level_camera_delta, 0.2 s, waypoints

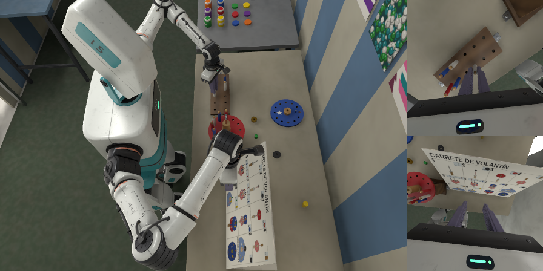R 8 911 339, 0 100 0, -4 0 -100, 48. L -42 1153 914, 0 100 0, -54 0 -84, 13. Base. Camera 1226, -7 87 49, 100 8 0

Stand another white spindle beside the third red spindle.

R500500499 L505429487500500500495 B500500500
